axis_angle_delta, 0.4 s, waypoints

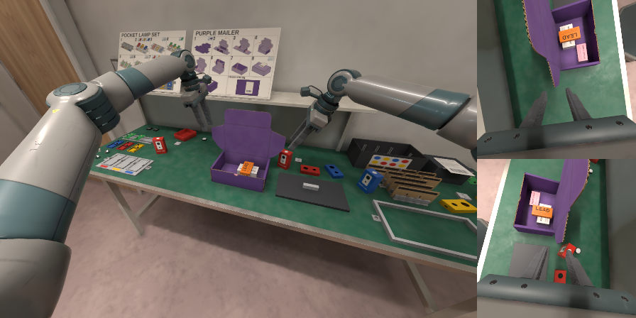R 747 -93 174, 20 37 -91, 98 -15 16, 48. L 795 290 200, 15 -19 -97, -98 11 -17, 48. Base. Camera 144 17 492, 81 16 -57, 19 -98 0

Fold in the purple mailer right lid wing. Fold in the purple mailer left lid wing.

right position: 0.5 0.2 -0.2; rotation: -0.12 -0.37 0.92 2.7
left position: 0.0 0.0 0.0
base: 0.0 0.0 0.0
